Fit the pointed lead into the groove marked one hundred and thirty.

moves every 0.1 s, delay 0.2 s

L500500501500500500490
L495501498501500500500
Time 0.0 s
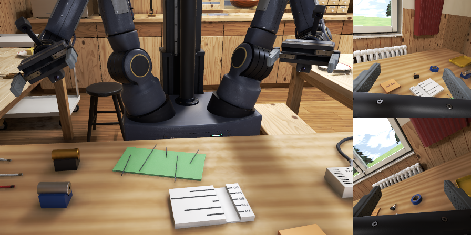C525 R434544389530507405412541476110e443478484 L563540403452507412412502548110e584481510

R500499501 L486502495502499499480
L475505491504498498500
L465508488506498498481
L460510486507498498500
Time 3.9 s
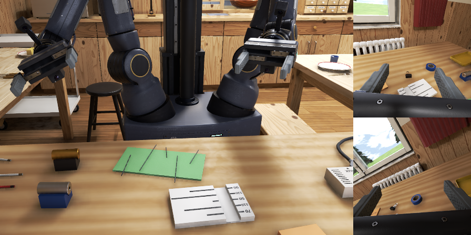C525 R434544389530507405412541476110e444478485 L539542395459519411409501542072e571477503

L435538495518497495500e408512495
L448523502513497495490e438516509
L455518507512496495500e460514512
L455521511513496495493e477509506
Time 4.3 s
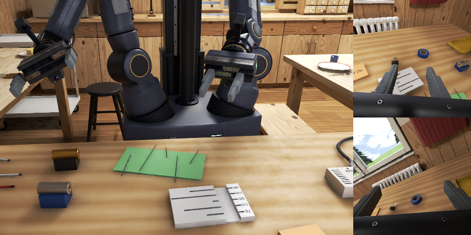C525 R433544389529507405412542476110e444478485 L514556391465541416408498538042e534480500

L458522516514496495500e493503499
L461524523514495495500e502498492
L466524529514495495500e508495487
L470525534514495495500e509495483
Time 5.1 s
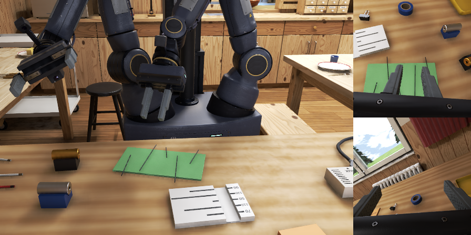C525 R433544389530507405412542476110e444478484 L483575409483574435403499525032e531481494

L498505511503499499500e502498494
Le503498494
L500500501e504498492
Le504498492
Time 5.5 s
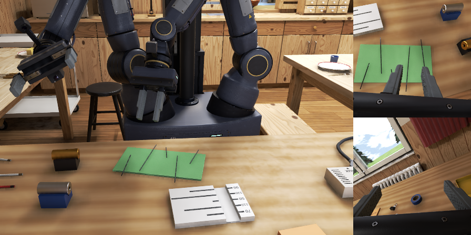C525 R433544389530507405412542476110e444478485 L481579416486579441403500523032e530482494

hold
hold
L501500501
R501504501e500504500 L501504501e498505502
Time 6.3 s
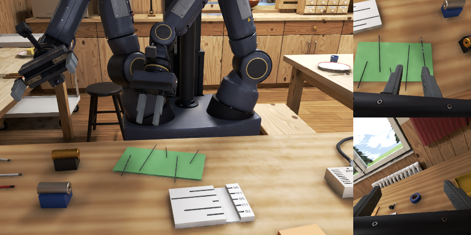C525 R433549389530507405412542476110e443483484 L481584416486579440403500523032e529487495

R501523501e498521498 L501523501e498522501
R502519500e500521500 L501519501e501521500
R501514500e505520505 L501514500e506519499
Re505512505
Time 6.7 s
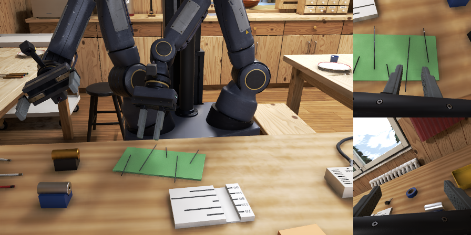C525 R433559389530507405412542476110e442492483 L481594416486579440403500523032e528496495

R501500501
hold
hold
hold
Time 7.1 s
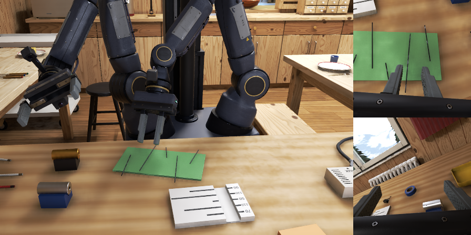C525 R433561389530507405412541476110e444495485 L481595416486579440403500523032e530499495

L504501503500500500493
L506503506501500500487
L506505507
L506507506502500500482
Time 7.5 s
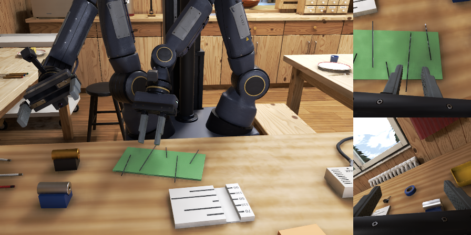C525 R433561389530507405412542476110e444495485 L482596416486579441403500523032e530499495

L505508504
L504507503
L502506502
L501504501501500500500
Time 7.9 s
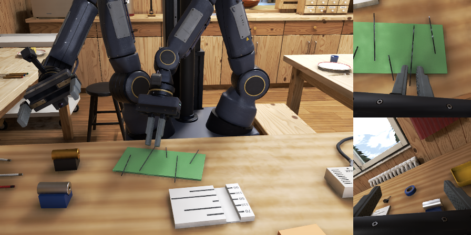C525 R433561389530507405412542476110e444495485 L483599419486580442403500523014e530499495

hold
hold
hold
hold
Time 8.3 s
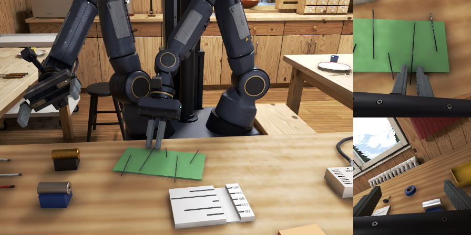C525 R433561389530507405412542476110e444495485 L484600419486581443403500523014e529499495

hold
L502499501
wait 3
L501500501500500500497
hold
hold
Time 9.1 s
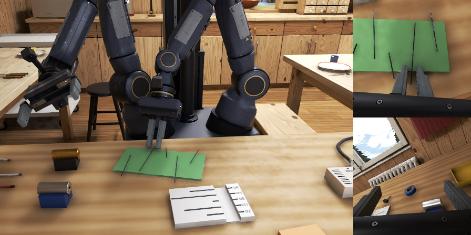C525 R433561389530507405412542476110e444495485 L484600419486581443403500523014e530499495

L501500500500500500497
hold
L500499500500500500497
hold
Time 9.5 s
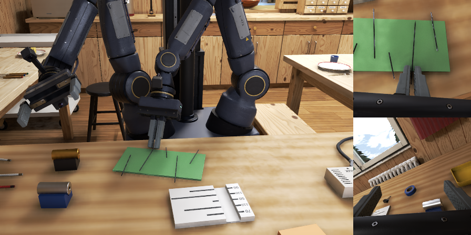C525 R433561389530507405412542476110e444495485 L484600419486581443403500523007e529499495

L501499501
hold
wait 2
L502495498499501500500
L503491495498502500500
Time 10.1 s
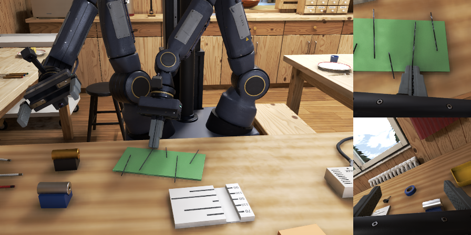C525 R433561389530507405412542476110e444495485 L484600419486581443403500523001e530499495

L504489493496505501500
L504489492494508502500
L505488489492511504500
L507488486490513504500
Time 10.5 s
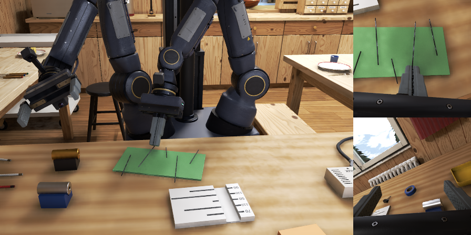C525 R433561389530507405412542476110e444495485 L485596416481578440405500530001e533498496

L510488483490515504500
L512488482491515504500
L515489480493515505500
L517489478494516505500
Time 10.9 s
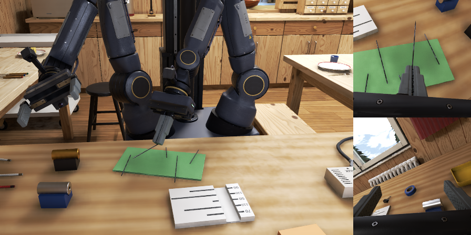C525 R433561389530507405412542476110e444495485 L489592409464568436413500549001e533497498

L520490476495516504500e519495469
L521491475496517503500e515498469
L522493475498517501500e509501468
L524495475500518500500e502504467
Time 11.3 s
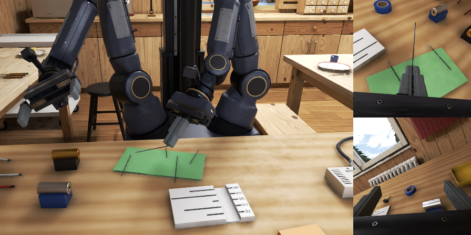C525 R433561389530507405412542476110e444495485 L496587399446561442427500568001e540496487

L524496475501518499500e495508465
L525498476502517498500e489512464
L524499477502517497500e487514463
L522500479502517496500e487517462
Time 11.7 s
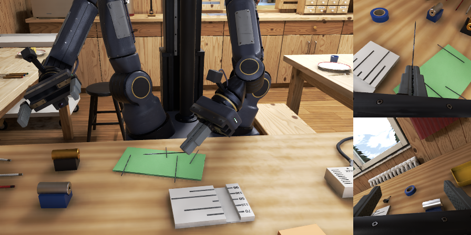C525 R433561389530507405412542476110e444495485 L507586388434562458447500585001e539499472

L521502482502517495500e488519464
L520503484502516494500e493519466
L518503485502516493500e493519468
L516504487502515492500e491520471
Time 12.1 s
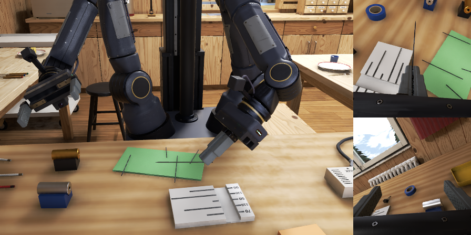C525 R433561389530507405412542476110e444495485 L516587380431568477469500595001e534507457

L515506489502510491500e491518479
L513507491501505491500
L510507493501502492500
L506506496501501494500
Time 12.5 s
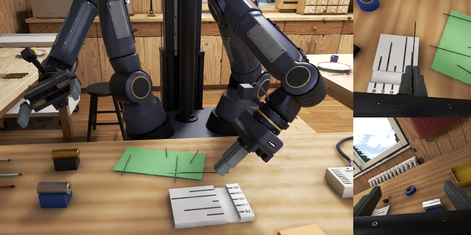C525 R433561389530507405412542476110e444495485 L522589375438577490484500599001e531514447

L503504499500500497500
hold
hold
hold
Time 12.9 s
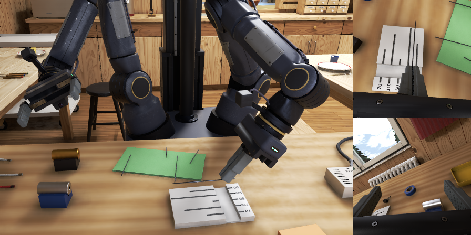C525 R433561389530507405412542476110e444495485 L524591374442581491485500599001e530515446

L500503498
L500508495
L500511495
L501511497500499500500
L501510499
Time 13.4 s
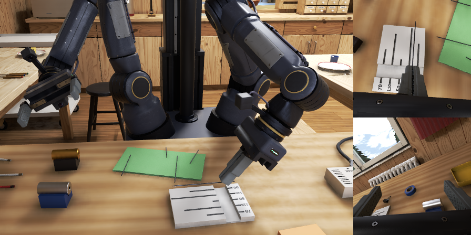C525 R433561389530507405412542476110e444495485 L524593373442581491485500599001e530517445

L501508500
hold
hold
hold
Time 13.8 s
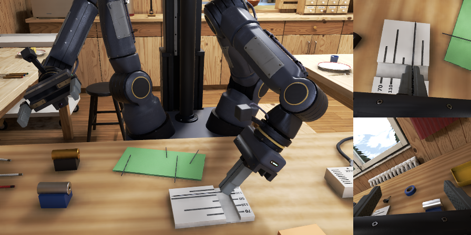C525 R433561389530507405412542476110e444495485 L524598371442581491484500599001e529519443

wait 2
L500500502
L500501502
L501502501
L501502501
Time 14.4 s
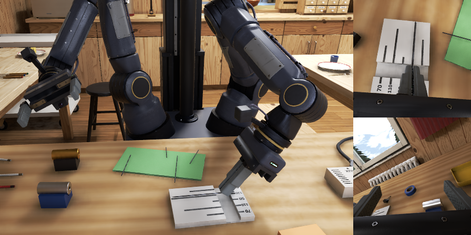C525 R433561389530507405412542476110e444495485 L524598372442581491484500599001e529519443

L501501501
L501500501
L502500501
L502501501
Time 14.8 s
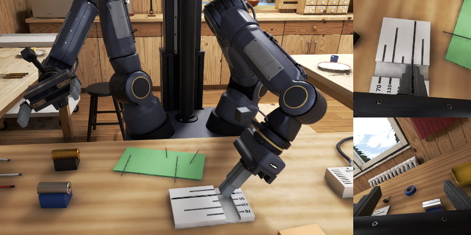C525 R433561389530507405412542476110e444495485 L524599372442581491484500599001e529519442

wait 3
L501500501
hold
L500501501
L500499501
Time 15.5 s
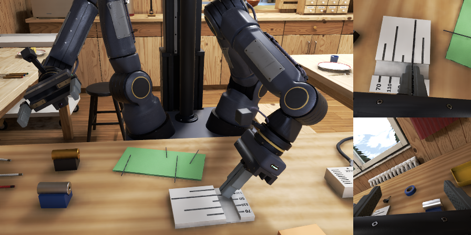C525 R433561389530507405412542476110e444495485 L524599372442581491484500599001e529519442

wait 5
L501499501500501500517
hold
L501500501
hold
hold
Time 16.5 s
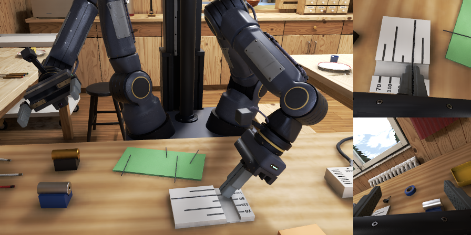C525 R433561389530507405412542476110e444495485 L524599372442581491485500599001e530519442

hold
L500497501500500500519
L501491501
L501483501500500500523
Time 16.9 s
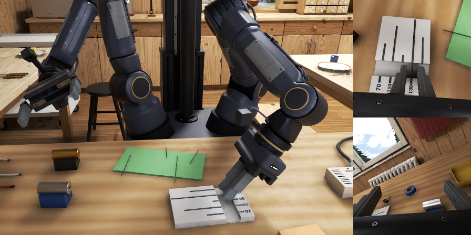C525 R433561389530507405412542476110e444495485 L524599372442581491485500599018e530519442

L502475501
L503468501499500500519
L505461502
L505458502500500500500
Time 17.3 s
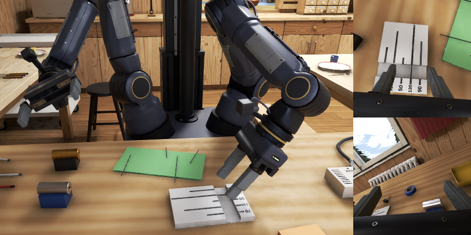C525 R433561389530507405412542476110e444495485 L525592372442581491485500599062e531516445

L505465501
L504475501
L502488501
hold
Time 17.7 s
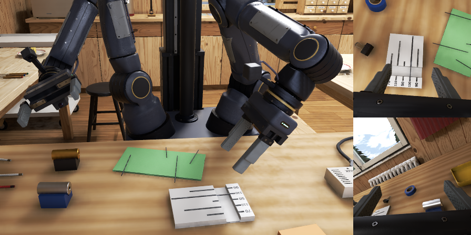C525 R433561389530507405412542476110e444495485 L526576372442581491485500599070e533512449

hold
hold
hold
hold
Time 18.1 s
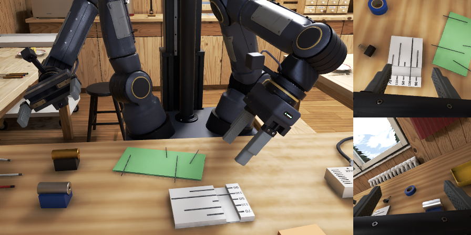C525 R433561389530507405412542476110e444495485 L526574372442581491485500599070e533512449

hold
hold
hold
hold
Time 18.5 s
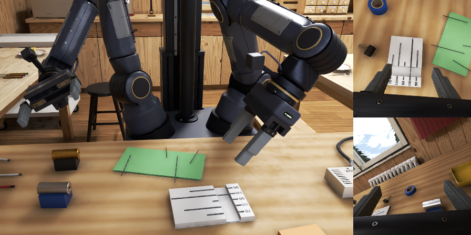C525 R433561389530507405412542476110e444495485 L526574372442581491485500599070e533512449

hold
hold
hold
hold
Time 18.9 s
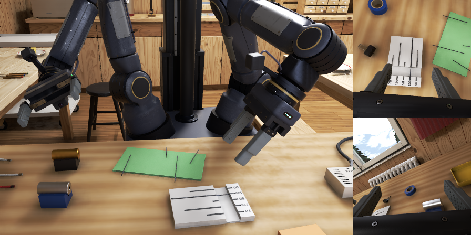C525 R433561389530507405412542476110e444495485 L526574372442581491485500599070e533512449

done
